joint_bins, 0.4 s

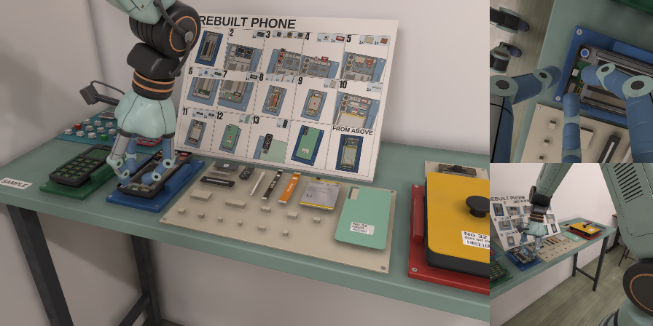R joints 0 18 107 22 54 -6, 415 77 60, -12 30 -95, 98 -11 -16, 24, tips 0 -20 147, 17 10 147, -17 10 146. Torso joints 211. Camera -39 -345 397, 79 38 -48, 42 -91 -2

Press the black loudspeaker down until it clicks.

128 131 129 129 123 126 43 128 128 128 128 128 128 128 128 128 128
